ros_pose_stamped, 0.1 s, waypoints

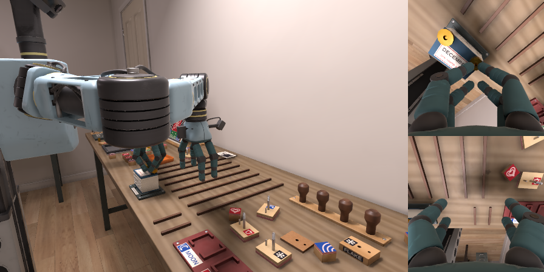R 392 -272 126, -1 0 -100, 0 -100 0, 94, tips 19 -55 131, 19 55 131, -19 55 131, -19 -55 131. L 316 -99 100, 0 0 -100, 67 -74 0, 5, tips 18 10 131, 19 -11 131, -19 -10 131, -19 11 131. Base. Camera 90 -822 357, 50 84 -22, 85 -52 -4
right_pose: {position: {x: 0.3920, y: -0.2722, z: 0.1265}, orientation: {x: -1.000, y: 0.002, z: 0.003, w: 0.002}}
right_gripper: {position: 0.0941}
right_thumb: {thumb_x: 0.0185, thumb_y: -0.0550, thumb_z: 0.1311}
right_index: {index_x: 0.0186, index_y: 0.0553, index_z: 0.1311}
right_middle: {middle_x: -0.0186, middle_y: 0.0555, middle_z: 0.1312}
right_ring: {ring_x: -0.0186, ring_y: -0.0552, ring_z: 0.1314}
left_pose: {position: {x: 0.3164, y: -0.0985, z: 0.1002}, orientation: {x: -0.933, y: -0.361, z: 0.002, w: 0.000}}
left_gripper: {position: 0.0048}
left_thumb: {thumb_x: 0.0184, thumb_y: 0.0103, thumb_z: 0.1314}
left_index: {index_x: 0.0186, index_y: -0.0107, index_z: 0.1310}
left_middle: {middle_x: -0.0186, middle_y: -0.0105, middle_z: 0.1311}
left_ring: {ring_x: -0.0186, ring_y: 0.0106, ring_z: 0.1307}
base: {forward: 0.0000, left: 0.0000, turn_left: 0.000}

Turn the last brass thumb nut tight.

right_pose: {position: {x: 0.3925, y: -0.2722, z: 0.1264}, orientation: {x: -1.000, y: 0.002, z: 0.003, w: 0.002}}
right_gripper: {position: 0.0944}
right_thumb: {thumb_x: 0.0185, thumb_y: -0.0552, thumb_z: 0.1311}
right_index: {index_x: 0.0186, index_y: 0.0558, index_z: 0.1310}
right_middle: {middle_x: -0.0186, middle_y: 0.0557, middle_z: 0.1311}
right_ring: {ring_x: -0.0186, ring_y: -0.0539, ring_z: 0.1315}
left_pose: {position: {x: 0.3302, y: -0.1041, z: 0.0996}, orientation: {x: -0.703, y: -0.711, z: 0.001, w: 0.000}}
left_gripper: {position: 0.0040}
left_thumb: {thumb_x: 0.0184, thumb_y: 0.0102, thumb_z: 0.1314}
left_index: {index_x: 0.0186, index_y: -0.0104, index_z: 0.1303}
left_middle: {middle_x: -0.0186, middle_y: -0.0104, middle_z: 0.1312}
left_ring: {ring_x: -0.0186, ring_y: 0.0099, ring_z: 0.1301}
base: {forward: -0.0002, left: 0.0001, turn_left: 0.000}
